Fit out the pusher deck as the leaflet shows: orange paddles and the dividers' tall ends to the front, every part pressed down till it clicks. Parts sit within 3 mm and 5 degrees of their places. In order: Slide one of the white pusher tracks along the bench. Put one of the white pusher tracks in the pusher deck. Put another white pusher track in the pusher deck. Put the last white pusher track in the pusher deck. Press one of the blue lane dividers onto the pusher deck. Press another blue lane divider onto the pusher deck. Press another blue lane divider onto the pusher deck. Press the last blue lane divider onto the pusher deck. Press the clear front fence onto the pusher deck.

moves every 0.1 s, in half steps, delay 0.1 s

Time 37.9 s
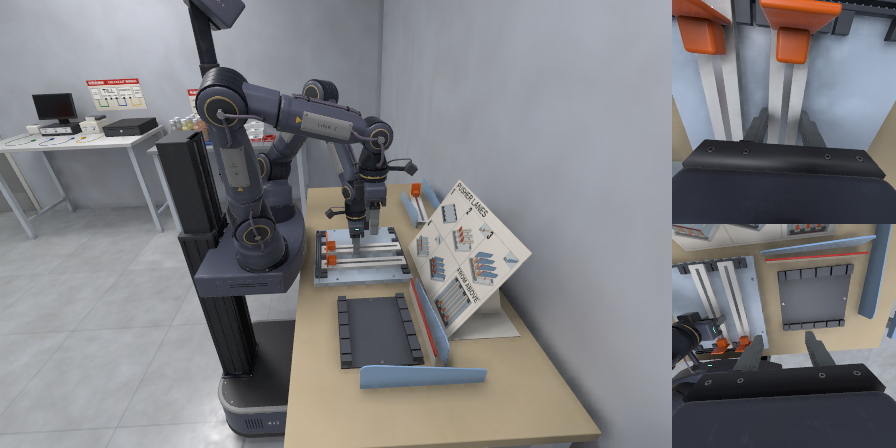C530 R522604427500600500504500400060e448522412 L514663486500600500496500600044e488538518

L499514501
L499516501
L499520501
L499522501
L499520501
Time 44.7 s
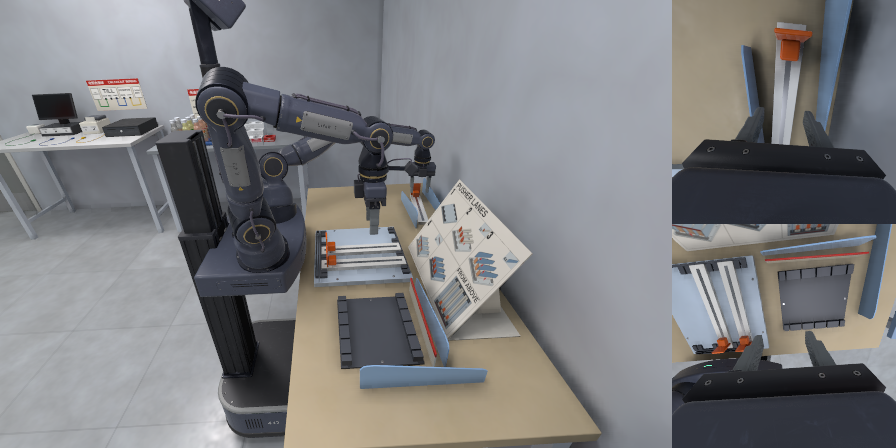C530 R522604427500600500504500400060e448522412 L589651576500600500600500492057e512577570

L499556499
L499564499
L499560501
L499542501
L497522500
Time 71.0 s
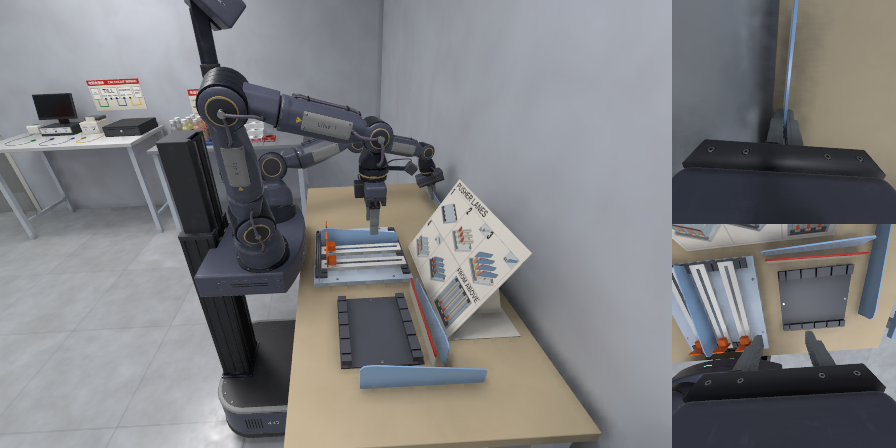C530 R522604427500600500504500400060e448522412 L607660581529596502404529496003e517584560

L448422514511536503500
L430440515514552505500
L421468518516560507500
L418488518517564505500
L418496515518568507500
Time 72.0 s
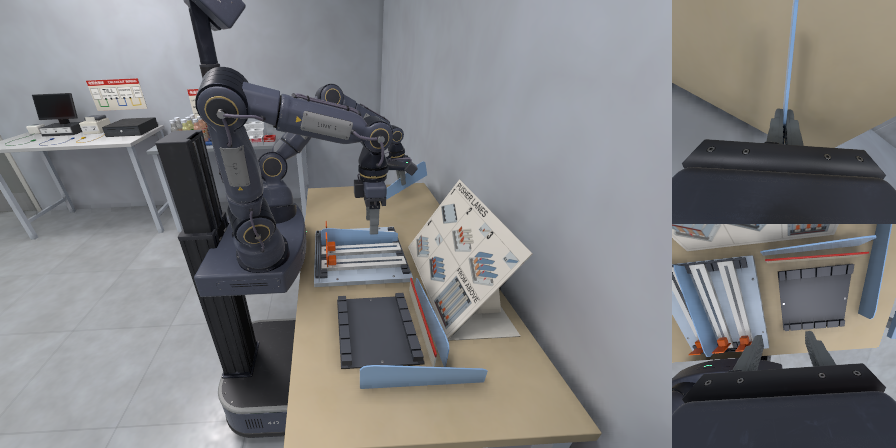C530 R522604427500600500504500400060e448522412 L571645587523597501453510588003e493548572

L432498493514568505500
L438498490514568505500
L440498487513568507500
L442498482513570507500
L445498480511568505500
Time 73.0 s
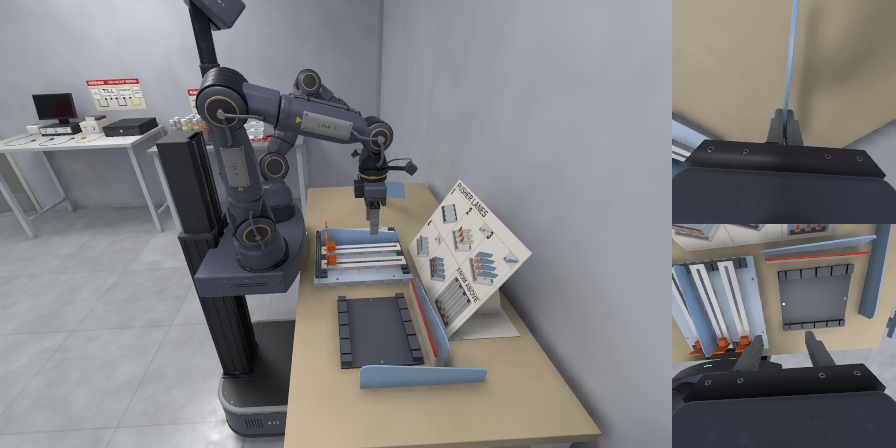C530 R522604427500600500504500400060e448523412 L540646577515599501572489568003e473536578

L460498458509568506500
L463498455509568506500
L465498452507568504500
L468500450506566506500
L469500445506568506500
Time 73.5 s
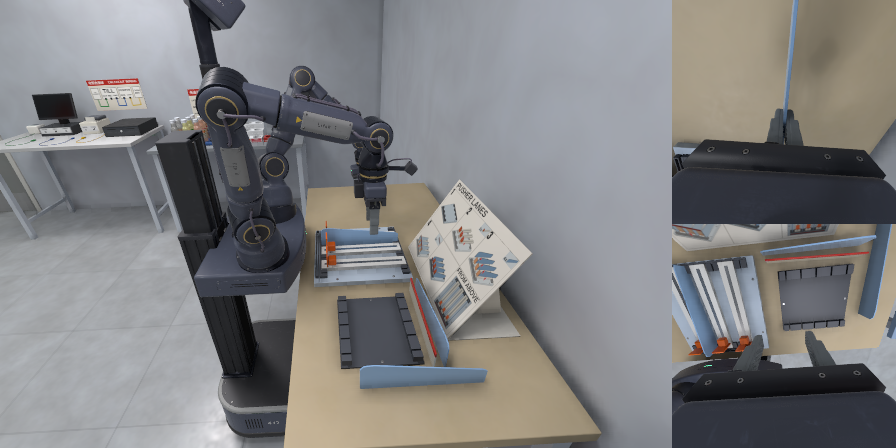C530 R522604427500600500504500400060e448523412 L529645564510600501600490502003e468533577

L471498441506570506500
L474498438504568504500
L478498434504568504500
L481498431504570504500
L482498427503570506500
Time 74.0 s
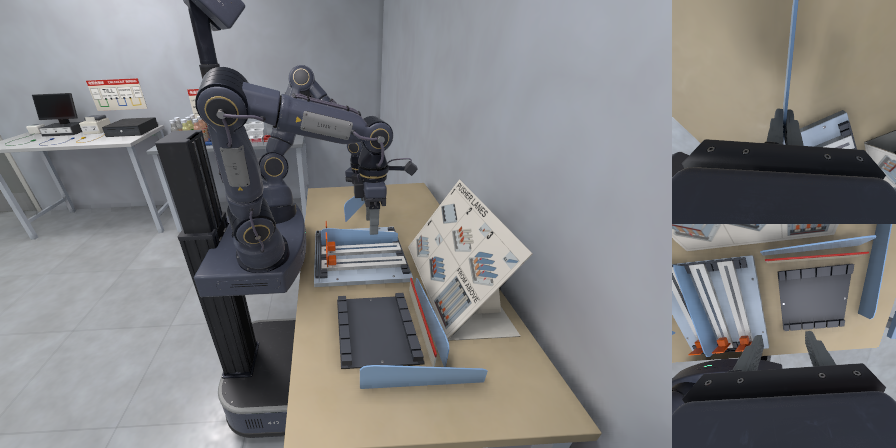C530 R522604427500600500504500400060e448523412 L523645549506600501584495446003e469533576

L485500424501570504500
L486500422501568504500
L489498417500568506500
L493498418500566506500
L495500428500558503500
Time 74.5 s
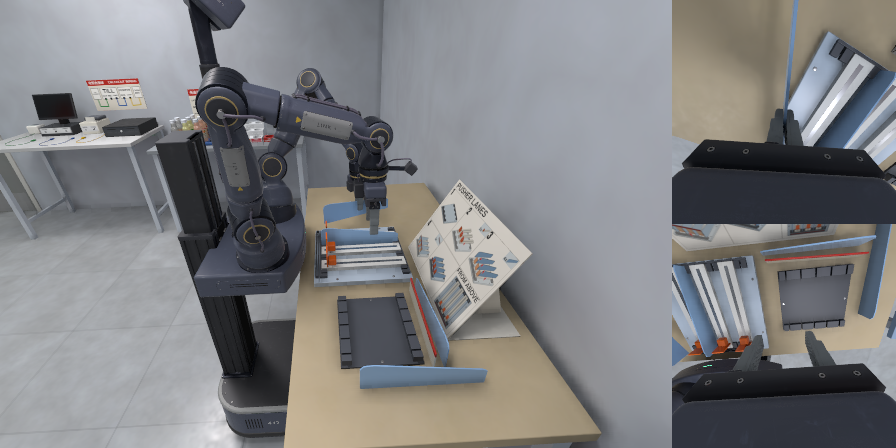C530 R522604427500600500504500400060e448523412 L520645528501600500534500406003e477536573

L496500441499544501500
L498502465499526501500
L498510484500512500500
L499528496500504500500
L499540499
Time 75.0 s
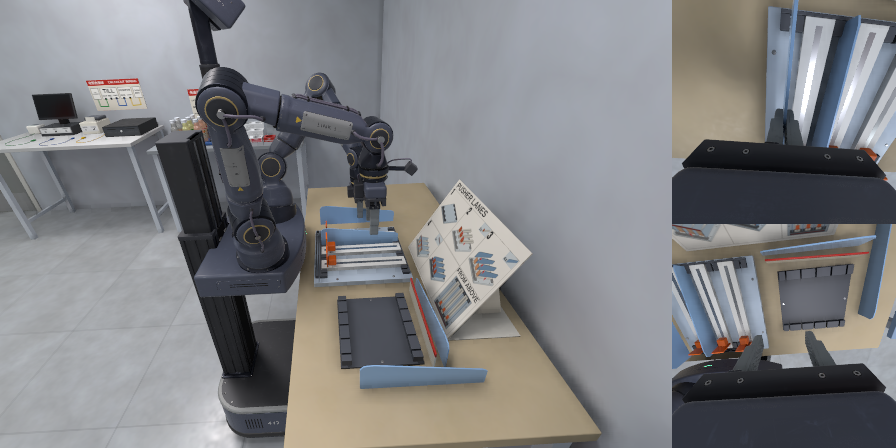C530 R522604427500600500504500400060e448523412 L519648517500600500504500400003e486540569

L499534499
L497520500
L499508501
L499502501
hold
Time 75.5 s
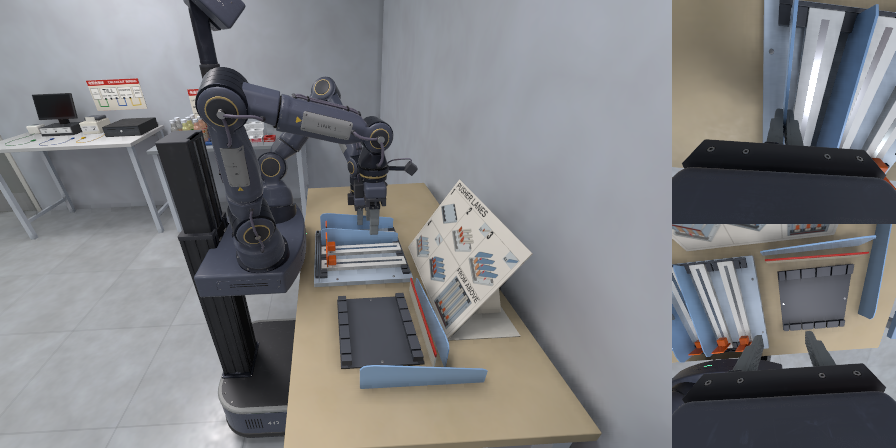C530 R522604427500600500504500400060e448523412 L519654517500600500505500400003e491543567

hold
hold
hold
hold
L499498501
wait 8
L500500500500502500500
L500504500
L501506501
L500508500
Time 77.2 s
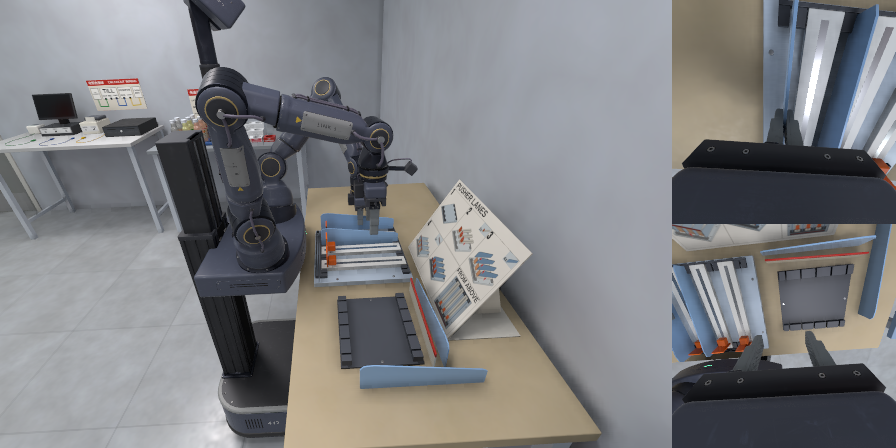C530 R522604427500600500504500400060e448523412 L520655517500600500504500400003e491543567

L499510501
L497508500
L497506500
L497506500
hold
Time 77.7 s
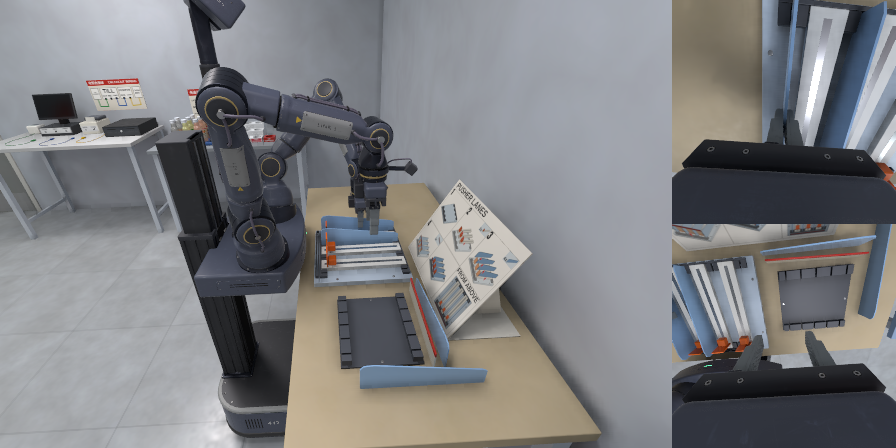C530 R522604427500600500504500400060e448523412 L520657517500600500504500400003e493545567

hold
hold
L500506500
L499514501
L499518501
L499522501
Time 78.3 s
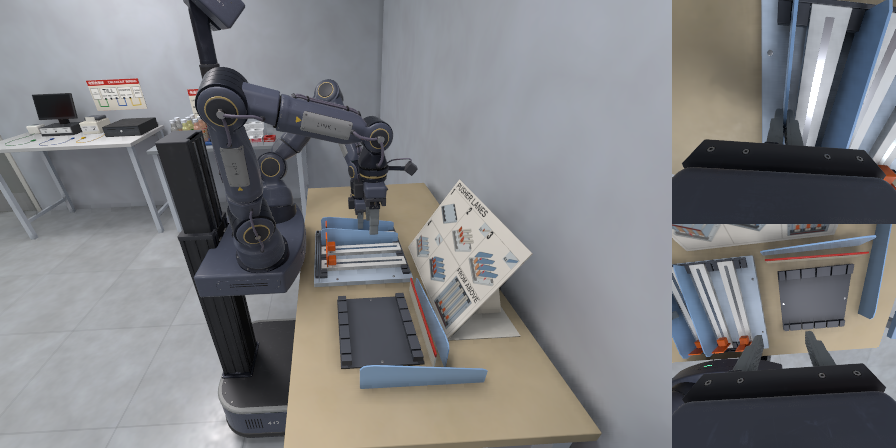C530 R521604427500600500504500400060e448522412 L520659517500600500504500400003e494545566

hold
hold
L499514501
L499506501
L499502501
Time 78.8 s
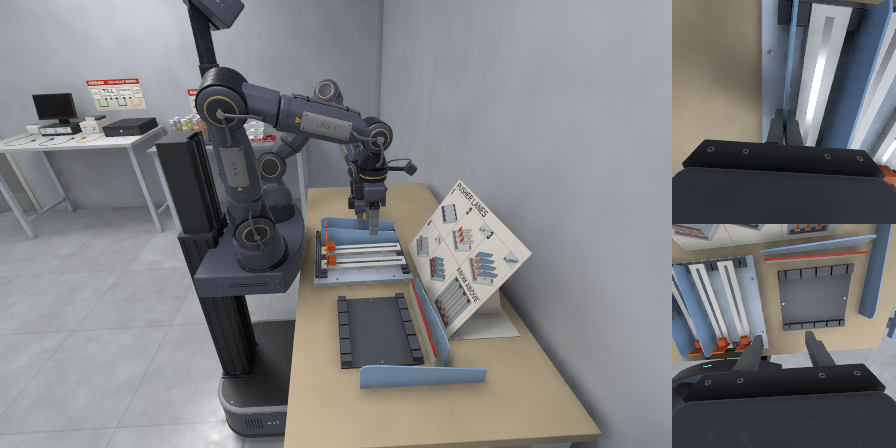C530 R521605427500600500504500400060e448522413 L520659517500600500504500400003e494545566

L500498500
hold
hold
hold
L500500500500500500519
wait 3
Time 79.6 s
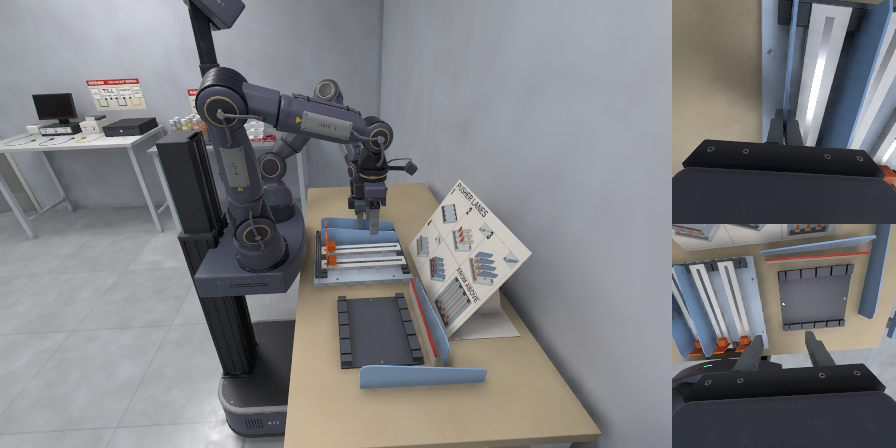C530 R522604427500600500504500400060e448523412 L520659517500600500504500400009e493545566

hold
hold
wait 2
R499498496500500500461 L497490500
R501498487 L497478500
R507500465 L497452500
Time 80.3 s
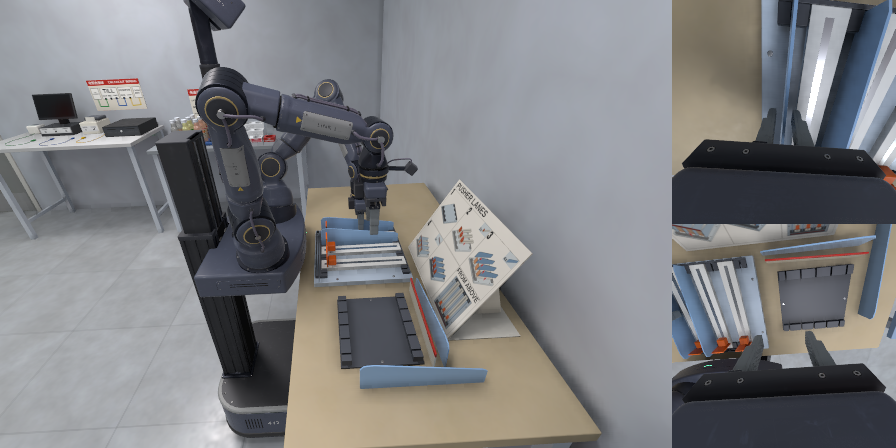C530 R522604426500600500504500400060e448523412 L520657517500600500504500400022e492544567

R513500440 L499426501
R520498416 L500410500
R524500401 L499406501
R528502391 L501402504500494500500
R527506389 L507404507500486500500
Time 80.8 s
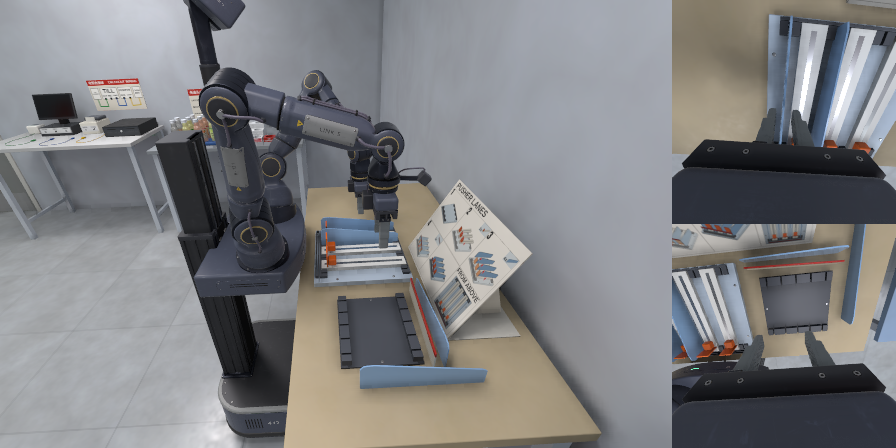C530 R527604406499600500504501400045e454523413 L520636517501600500504500400022e478535570

R527520389 L519404515500472503500
R528538391 L529406525500456503500
R529560389 L537410531500444500500
R527578392 L540422533500440500500
R523590405 L536446532500444500500
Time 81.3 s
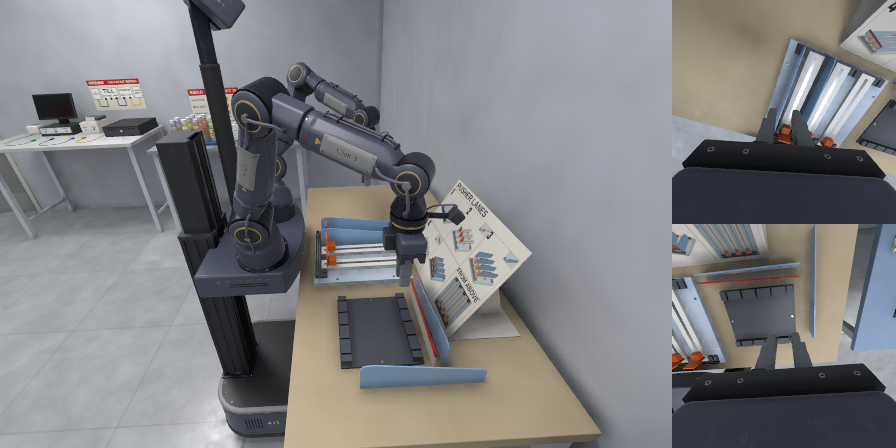C530 R534613379499600501504501400021e468528411 L526613522500600500534500406022e469530570

R519590426 L529474525501456501500
R511590452 L517488517500472500500
R505588477 L507498510500486500500
R500574494
R500558500 L499500501
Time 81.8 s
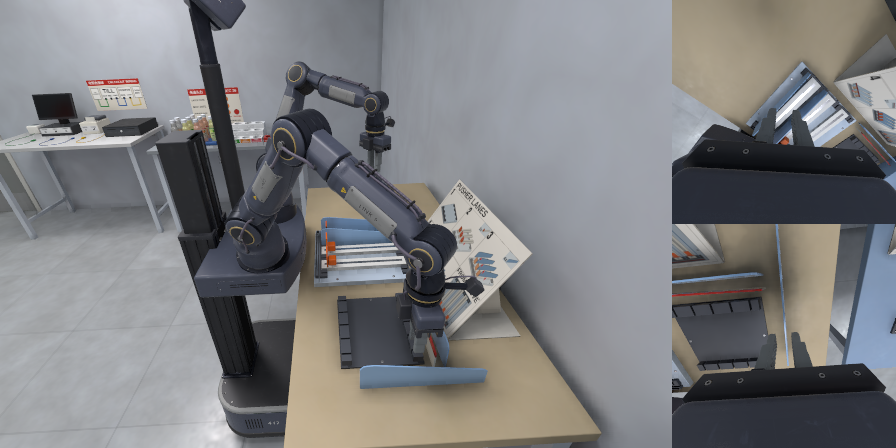C530 R538637360499600500504500400021e485540402 L533605527500600500565500424022e469530570

R499534501
R499516504
R499504504
hold
R499498501
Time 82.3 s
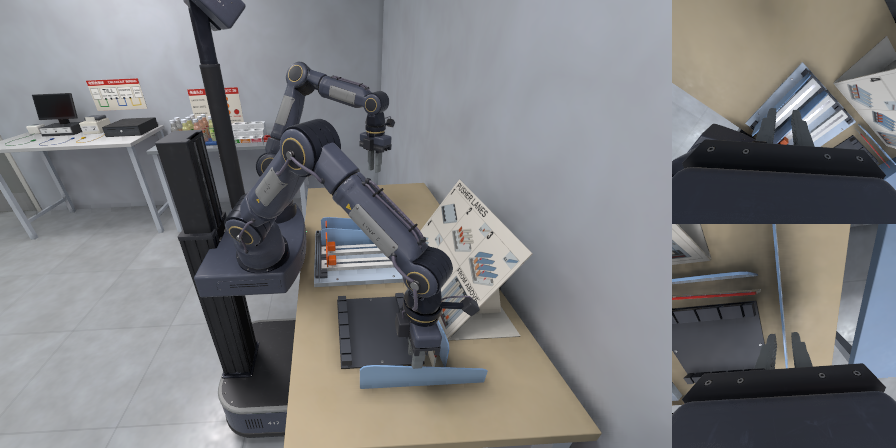C530 R539647360500600500504500400021e488544401 L533605527500600500565500424022e469530569

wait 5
R497498503
hold
hold
hold
R497504500
R497512500
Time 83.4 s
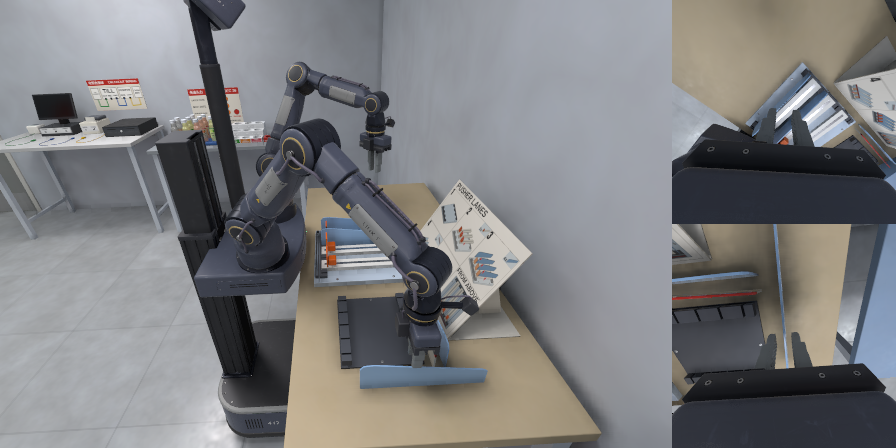C530 R539647360500600500504500400021e488543401 L533605527500600500565500424022e469530569

R496532501
R496550501
R496558501
R496552501
R496538501
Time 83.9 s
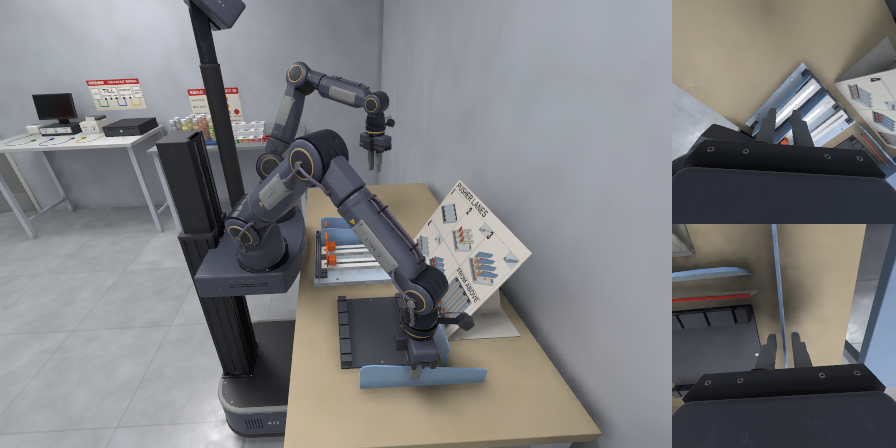C530 R538658361499600500504500400021e492548399 L533605527500600500565500424022e469530569

R497520500
R499508501
hold
hold
R499496501500502500479
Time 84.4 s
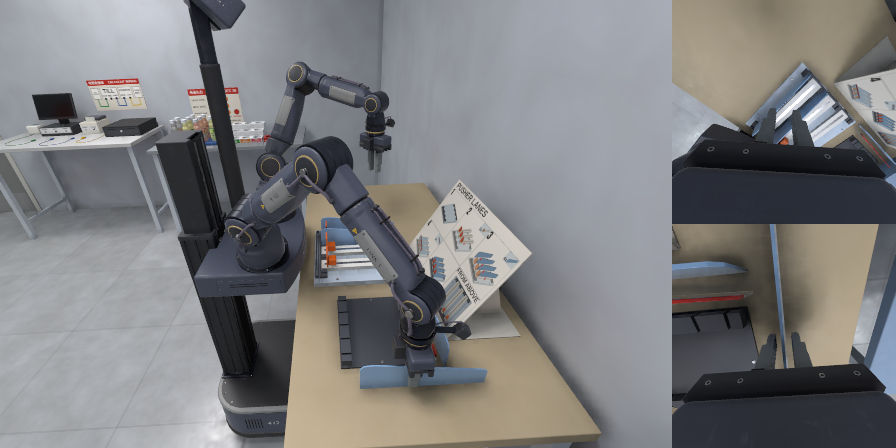C530 R538663360500600500504500400021e494551397 L533605527500600500565500424022e469530569

hold
hold
hold
hold
hold
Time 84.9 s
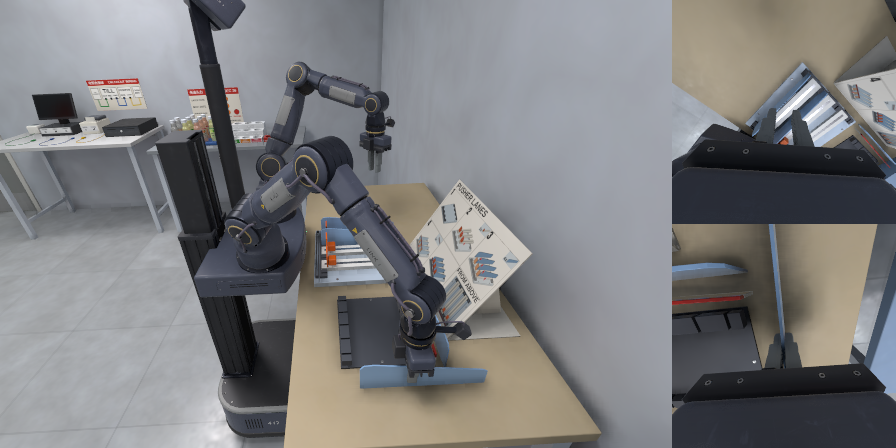C530 R538663360499600500503500400003e494551398 L533605527500600500565500424022e469530569

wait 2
R499488501
R499474501
R496446510
R491418527
R485402555
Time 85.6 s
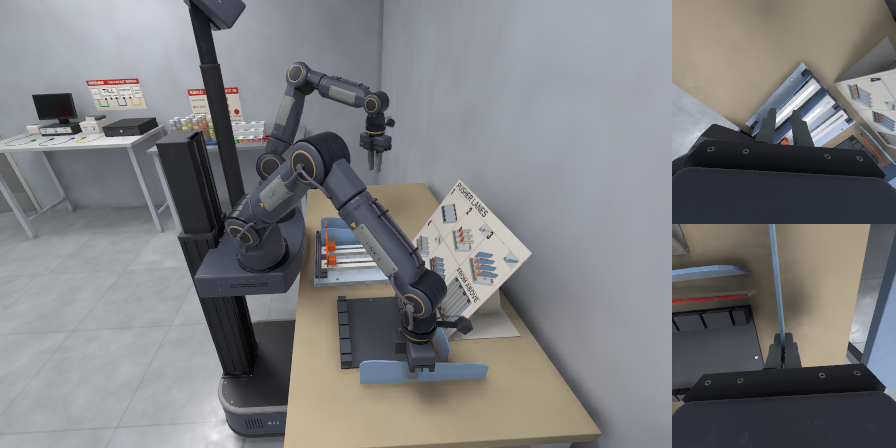C530 R538657361500600500503500400003e491548399 L533605527500600500565500424022e469530569

R480400584
R475402604
R471408616
R471430622
R469456621
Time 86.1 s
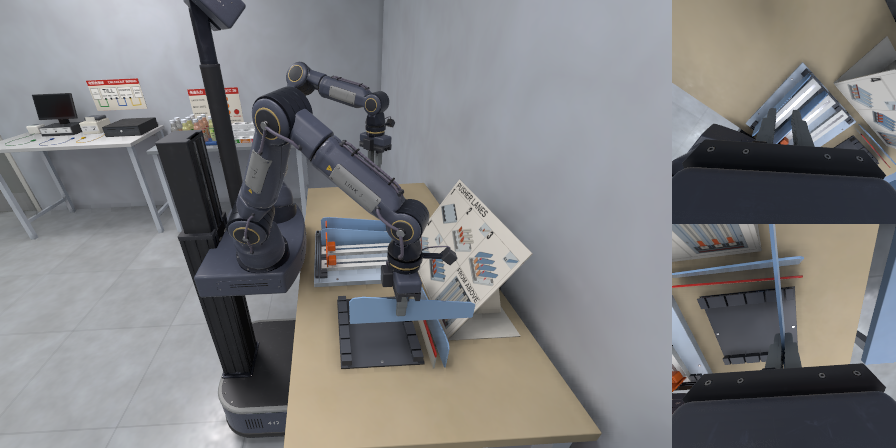C530 R533631384500600500503500400003e473529411 L533605527500600500565500424022e469530569

R469478624
R471494622500498500500
R469500624
R469498621
R469498624
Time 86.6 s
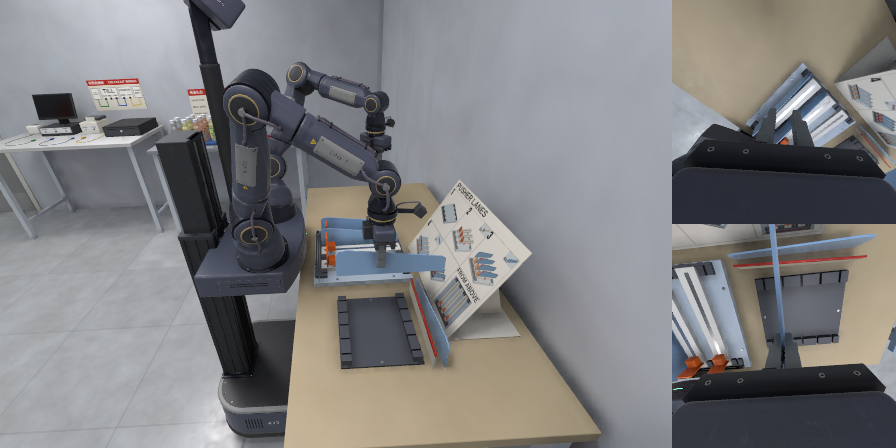C530 R525625417500600499504499400003e460523416 L533605527500600500565500424022e469530569

R471498622e502492527
R471500622e508494532
R471500622e513496535
R469506621e520498542
R471516616e526498551
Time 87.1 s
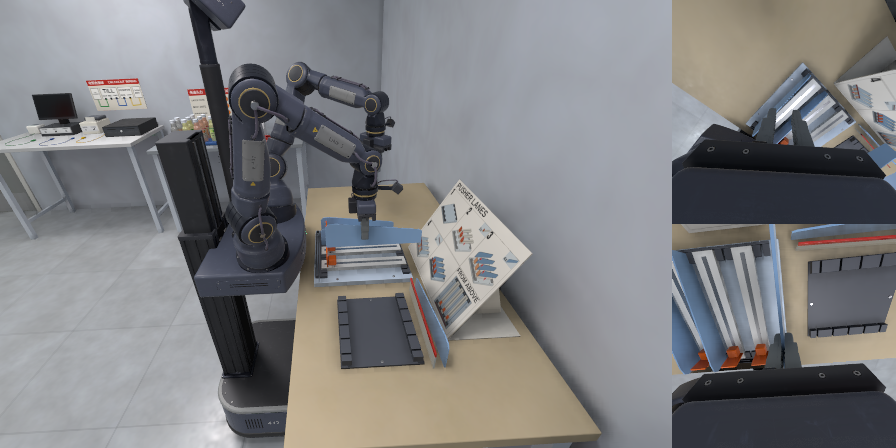C530 R518626450500600499504499400003e460522423 L533605527500600500565500424022e469530569

R475538601e538504562
R479560582
R487580551
R493590524
R496586507
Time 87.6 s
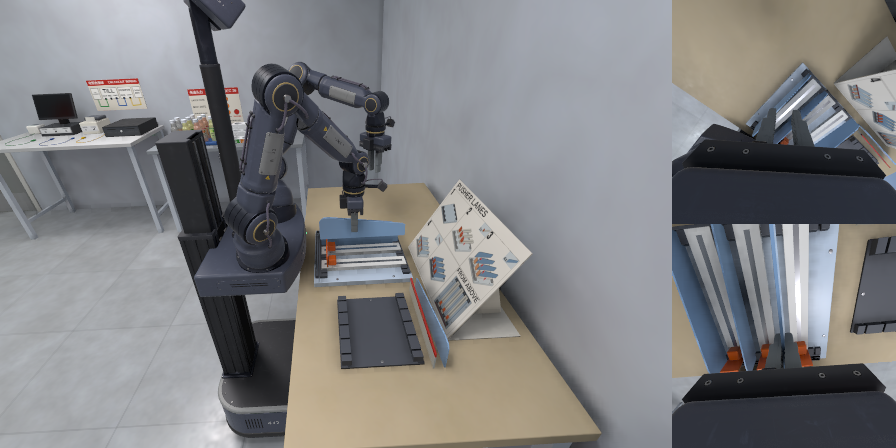C530 R512638475500600499504499400003e471523440 L533605528500600500565500424022e469530569

R499566499
R500542497
R500520497
R499506499
hold
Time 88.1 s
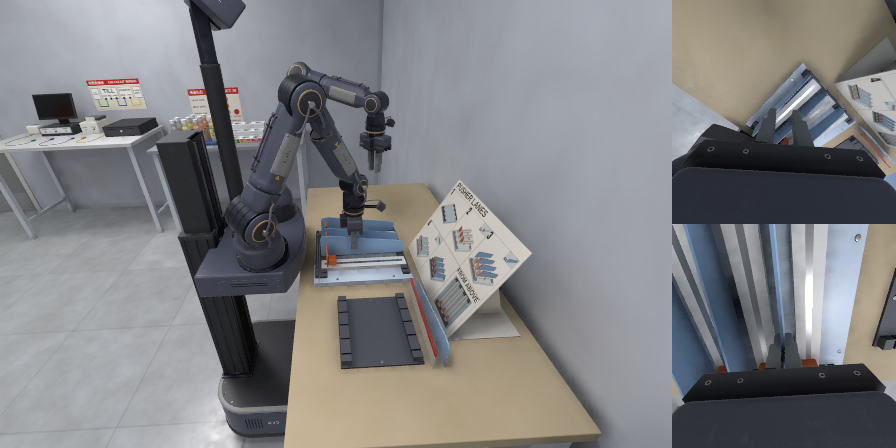C530 R512654476500600500504500400003e481529449 L533605527500600500565500424022e469530569

hold
hold
hold
hold
R500500497
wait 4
R496500499
R496504499
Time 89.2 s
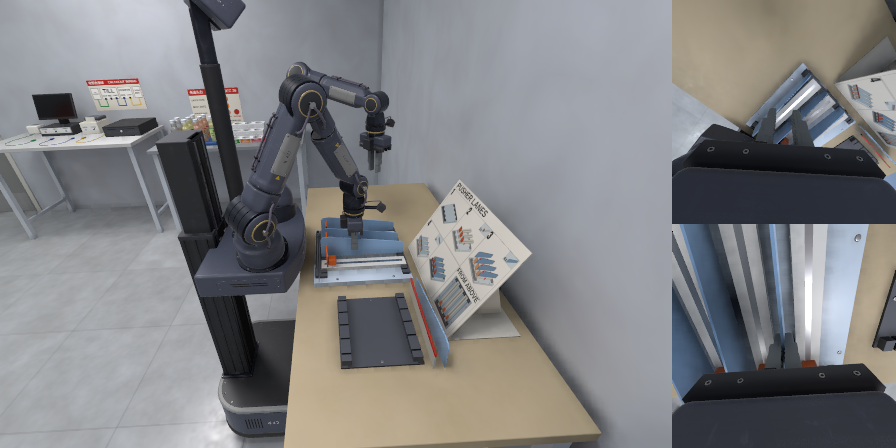C530 R512654476500600500504500400003e481529449 L533605527500600500565500424022e469530569

R497508500
R500510500
R499508499
R499506499
R499504499
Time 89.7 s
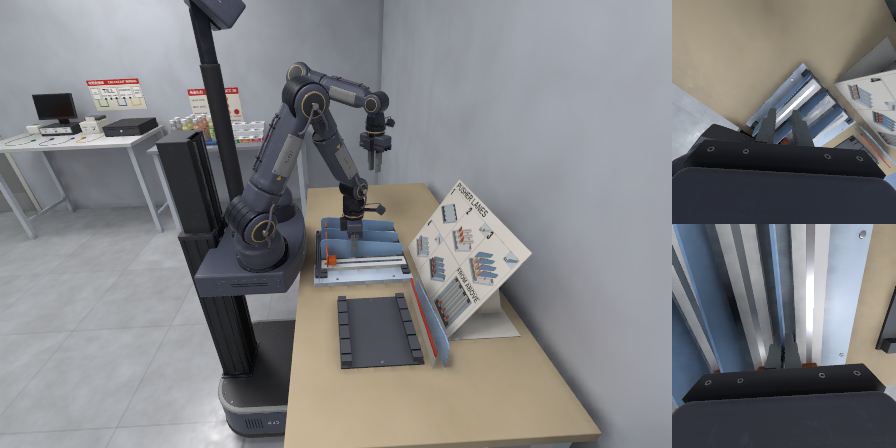C530 R512657475500600500504500400003e483530450 L533605527500600500565500424022e469530569

R499502499
hold
R497500500
hold
hold
R499506499
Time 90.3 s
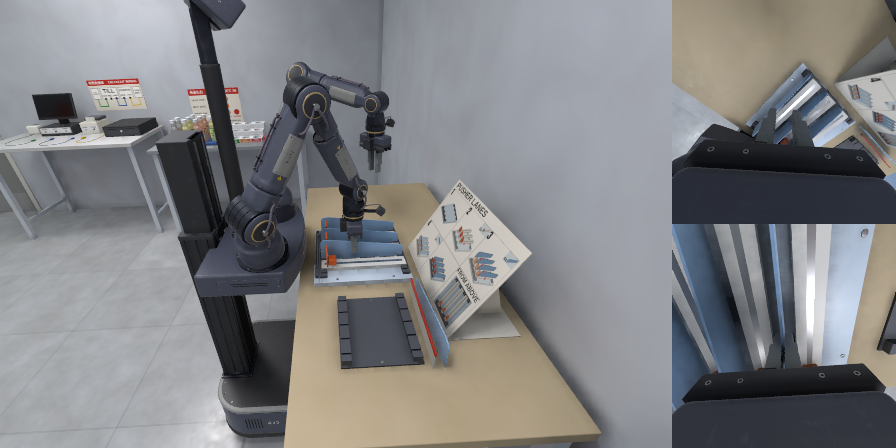C530 R512657476500600500504500400003e483530451 L533605527500600500565500424022e469530569

R499516499
R499518499
R497520497
R497522497
R497520497
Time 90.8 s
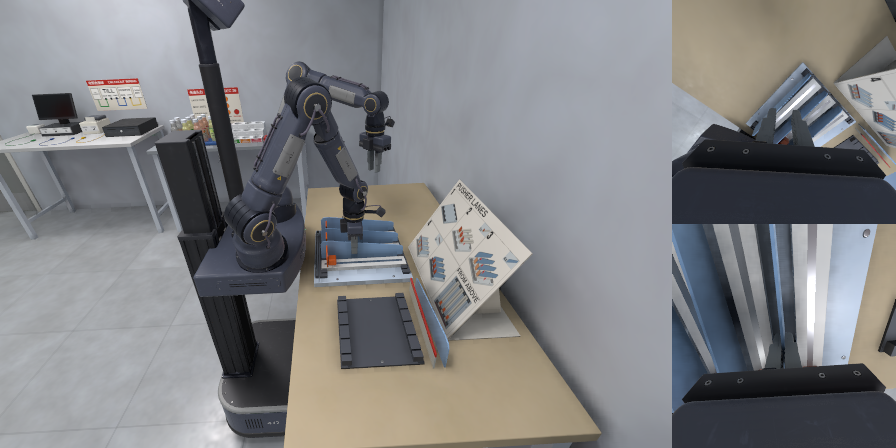C530 R512658476500600500504500400003e484531451 L533605527500600500565500424022e469530569

R497514497
R497506497
R496500499
R496496499
hold
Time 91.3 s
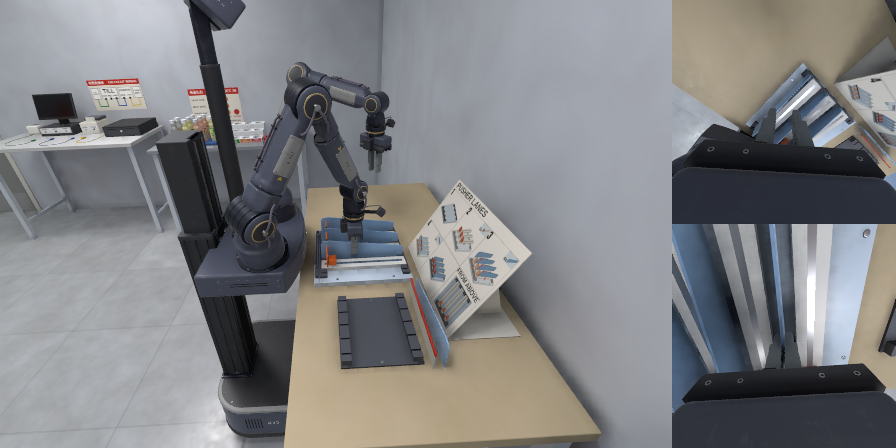C530 R512658476500600500504500400003e484531451 L533605527500600500565500424022e469530569

hold
hold
hold
R496498499
R496500499500500500519
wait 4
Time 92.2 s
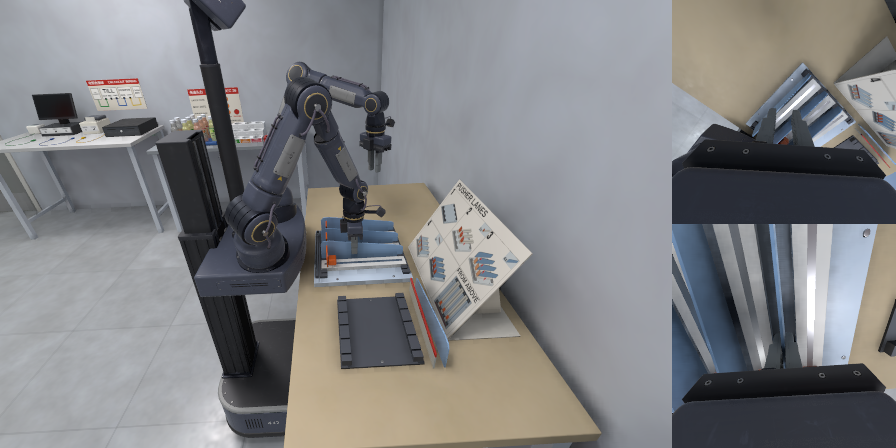C530 R512658475500600500504500400011e484531451 L533605527500600500565500424022e469530569

hold
hold
hold
R500488500
R500474500
R500446497500498500500
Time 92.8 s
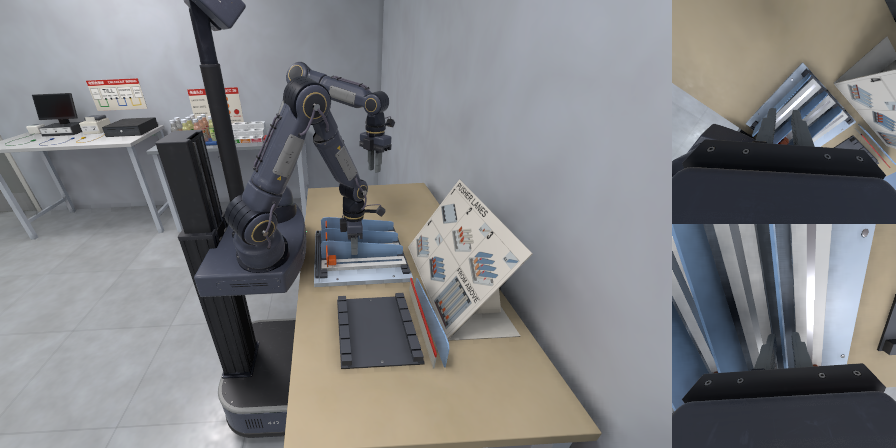C530 R512656476500600500504500400022e482529450 L533605527500600500565500424022e469530569

R503424491500496500491
R512428476500486500500
R525446454500474500500
R544470429500458500500
R557490407500446500500
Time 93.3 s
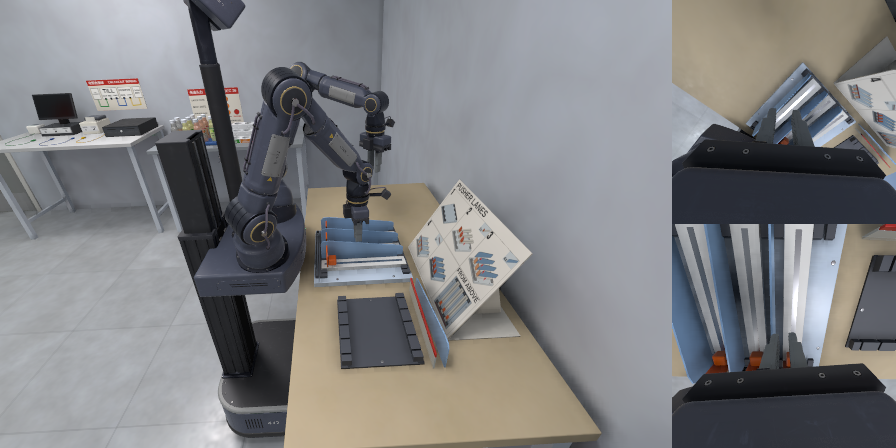C530 R516641469500600500519500402013e474525438 L533605527500600500565500424022e469530569

R562500396500440500500
R565500393500436500500
R563498394499436499500
R565500396499436499500
R565500396499436499500
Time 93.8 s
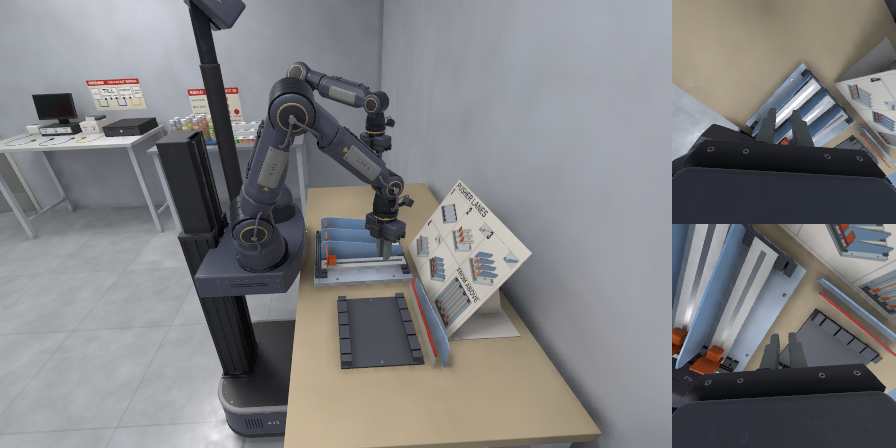C530 R534640440500600500569500428013e478529422 L533605527500600500565500424022e469530569

R566500392500436500500
R563498394500438500500
R564498397499438499500
R559500404499440499500
R551500416499448499500
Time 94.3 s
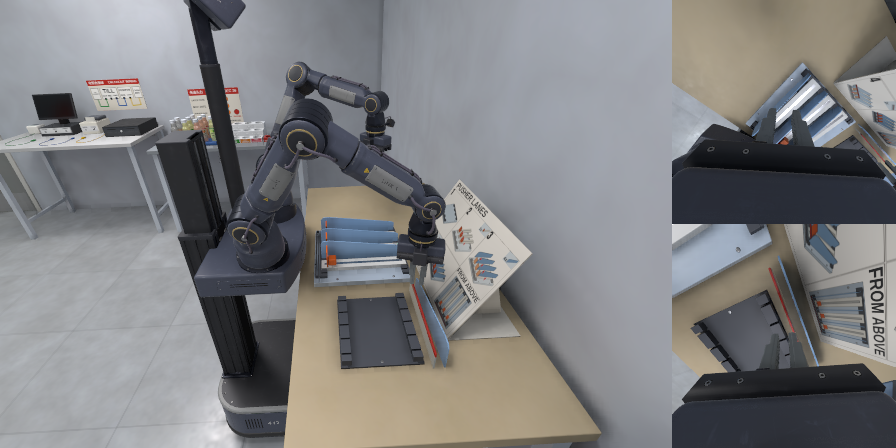C530 R552641411499600500598501479013e486537409 L533605527500600500565500424022e469530569

R536498440499464499500
R519500466499478499500
R508514486
R501526496500496500500
R499528501
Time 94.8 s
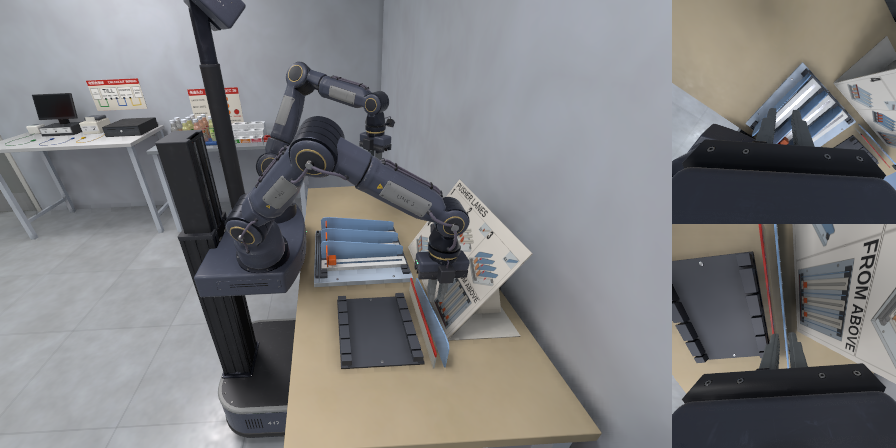C530 R559643399499600500600501503013e491544403 L533605527500600500565500424022e469530569

R499520501
R497510500
hold
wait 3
R497498503
hold
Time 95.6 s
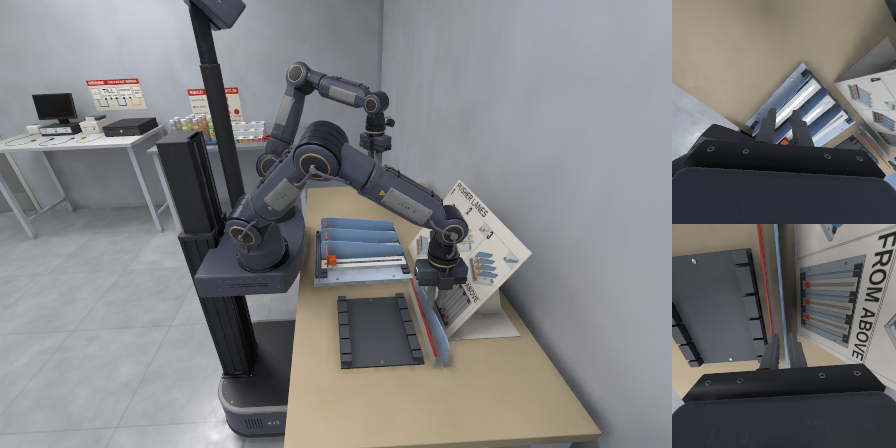C530 R559647399499600500600501504013e493546403 L533605527500600500565500424022e469530569

R497498503
hold
R499498501
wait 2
R499502501
R500508503
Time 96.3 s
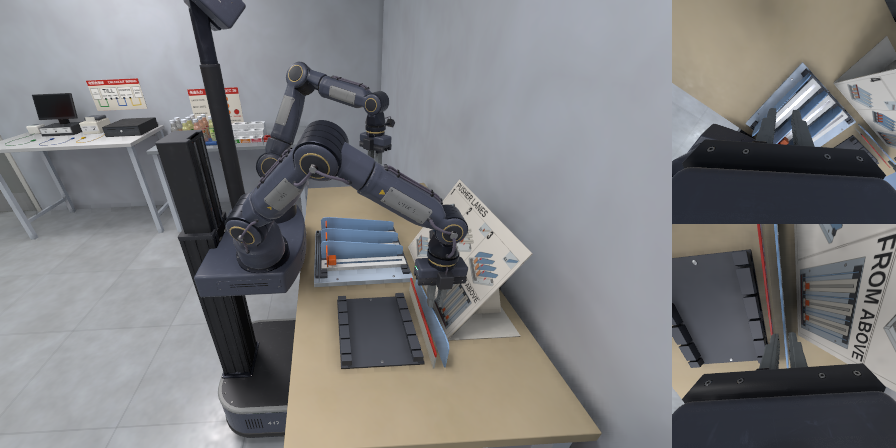C530 R559647400499600500600501504013e493546403 L533605527500600500565500424022e469530569

R501520501
R500532500500502497500
R497542500
R497548500500500500500
R500544500
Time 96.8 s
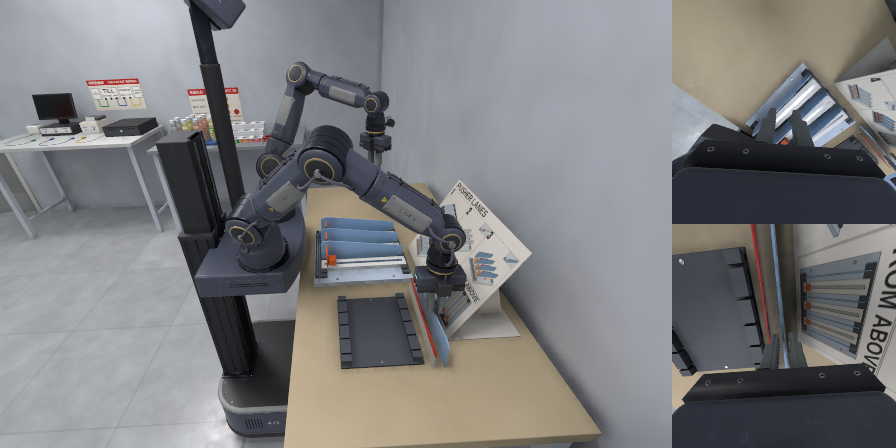C530 R559655400500600500600500503013e497551402 L533605527500600500565500424022e469530569

R499540501
R497526500
R497512500
hold
hold
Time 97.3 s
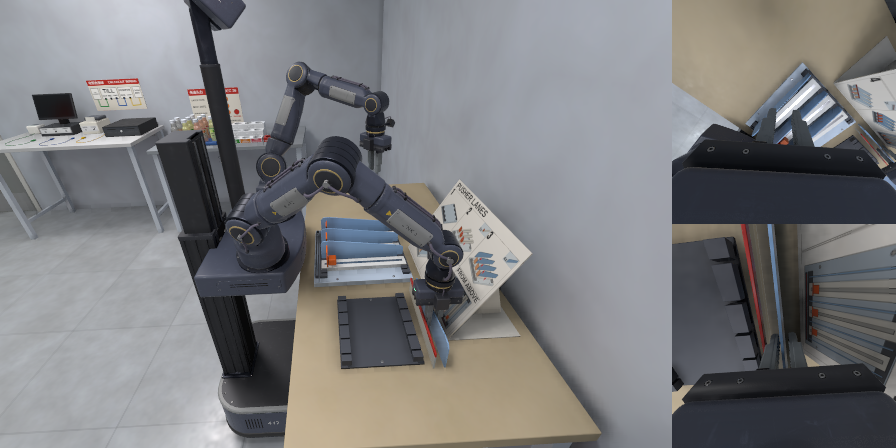C530 R560663400500600500600500503013e499554402 L533605527500600500565500424022e469530569

R499498501500500500487
hold
hold
hold
hold
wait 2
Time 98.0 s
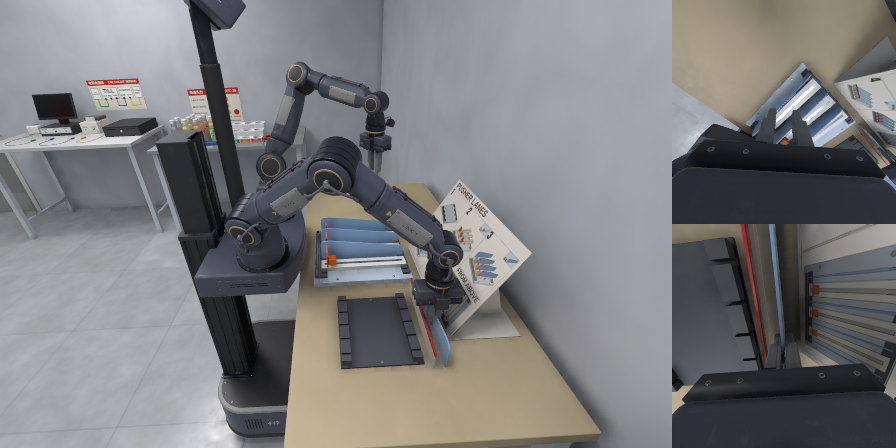C530 R560663400500600500600500503003e499554402 L533605527500600500565500424022e469530569

hold
R497490500
R497476500
R497448503
R494426506500504500500
R486428517500514500500
R472442532500526500500
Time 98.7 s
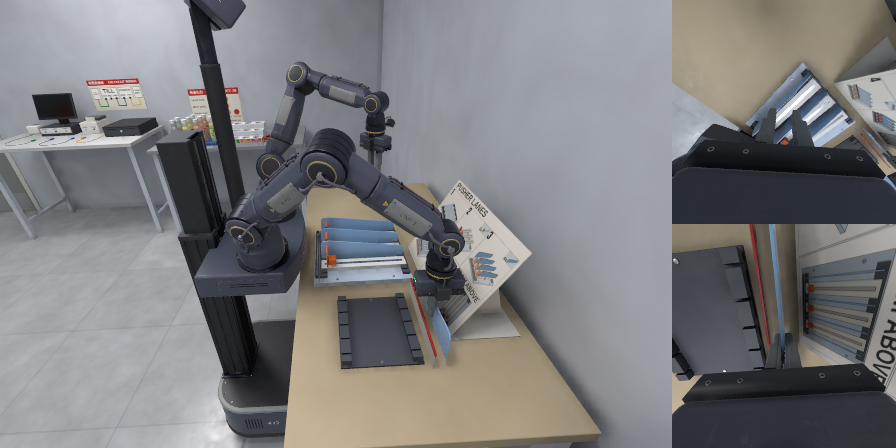C530 R559653400500600500600500502003e495549403 L533605527500600500565500424022e469530569

R454466553500542500500
R440488570500554500500
R430496580500564500500
R426498585500568500500
R425498586501570501500
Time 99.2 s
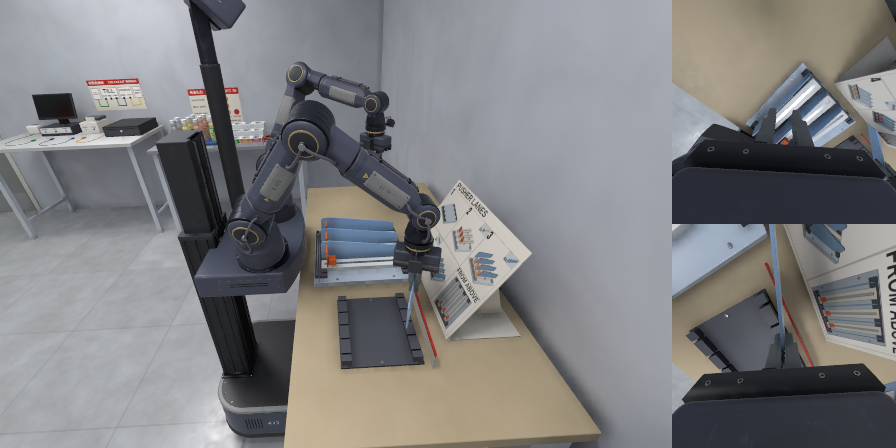C530 R547646415501600500592499461003e486537411 L533605527500600500565500424022e469530569

R428498583501568501500
R428498583501568501500
R426498585500570500500
R428498583500568500500e475476551
R430500580501566501500e477480550
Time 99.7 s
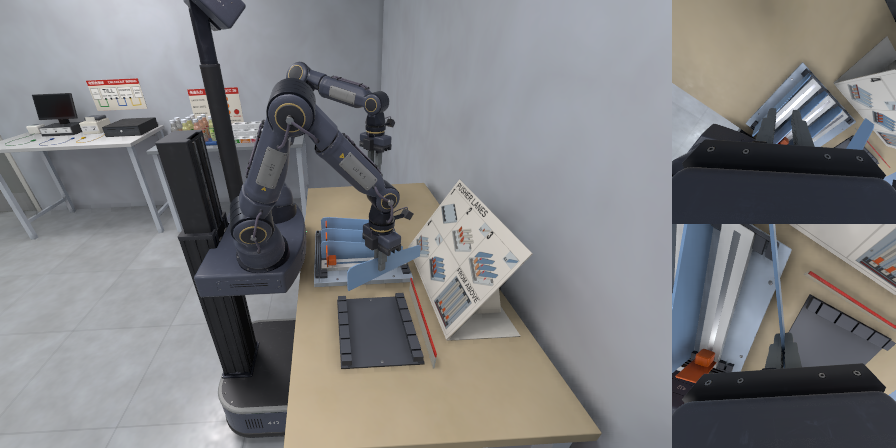C530 R525646441501600499544499410003e476527425 L533605527500600500565500424022e469530569

R440500567501556501500
R454500553500544500500
R472504532500526500500
R486512514501512501500
R494526503
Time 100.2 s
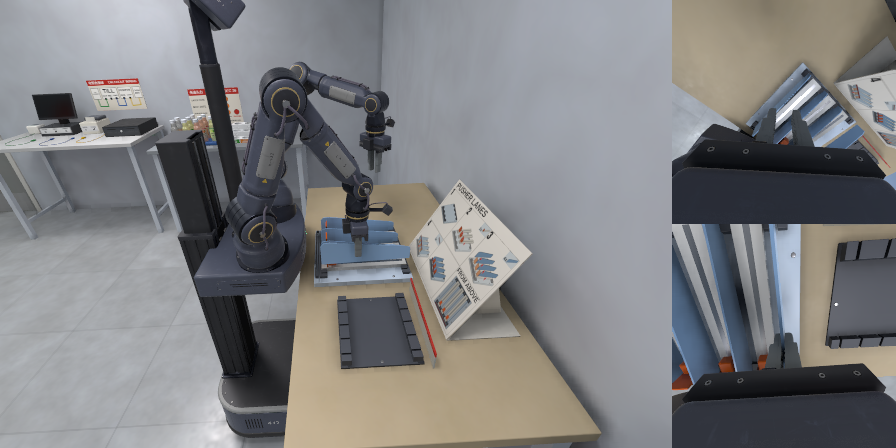C530 R514646455500600499506499400003e473524433 L533605527500600500565500424022e469530569

R497538500
R497534500
R499520499
R499508499
hold
